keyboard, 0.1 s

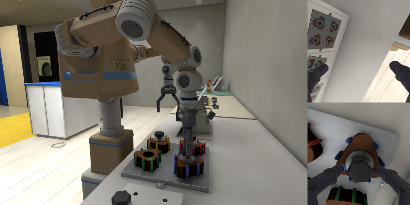R 114 262 561, 0 100 0, -8 0 -100, 49, tips 0 -33 146, 0 33 146. L 86 217 1012, 0 100 0, -99 0 -12, 102, tips 0 60 146, 0 -59 147. Base. Camera 352, 0 17 99, 100 0 0

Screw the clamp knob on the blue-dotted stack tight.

R> q12 x17 thumb 0 6 0 index 0 -6 0
